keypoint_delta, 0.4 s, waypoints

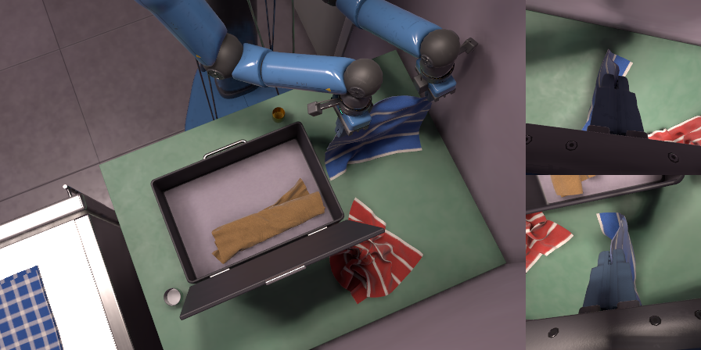R 191 1115 367, -3 99 -15, -39 13 91, 3. L 413 1114 460, 25 97 -4, 38 -13 -92, 3. Base. Camera 1339, 0 97 22, 100 0 0

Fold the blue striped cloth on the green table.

R512468471506496486510498478 L512471471507495487510497478 B500500500
